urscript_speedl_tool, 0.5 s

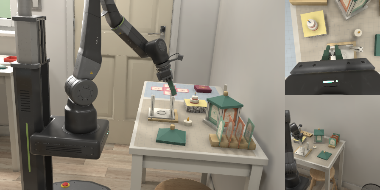R 172 409 1357, 43 90 -3, -7 0 -100, 15. Base. Camera 517, 2 30 95, 100 -6 0

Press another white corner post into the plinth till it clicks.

speedl(in_tool([-0.008, 0.001, 0.016, 0.00, 0.00, 0.00]), a=5)
rq_move(254)
set_base([0.000, 0.000, 0.000])
